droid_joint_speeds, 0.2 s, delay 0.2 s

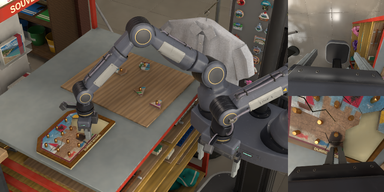R joints 29 41 -11 80 -11 49 26, 458 -508 34, 0 0 -100, -83 -56 0, 11. L joints -30 28 -4 93 -17 70 34, 441 66 236, 0 0 -100, 0 -100 0, 110. Torso joints 528. Base. Camera 1308 476 1281, -60 -49 -63, -62 78 -1

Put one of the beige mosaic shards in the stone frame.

[0.00, 0.02, 0.00, -0.03, 0.01, 0.01, 0.00, 0.80, 0.00, 0.00, 0.00, 0.00, 0.00, 0.00, 0.00, 0.00, 0.000, 0.000, 0.000, 0.00]
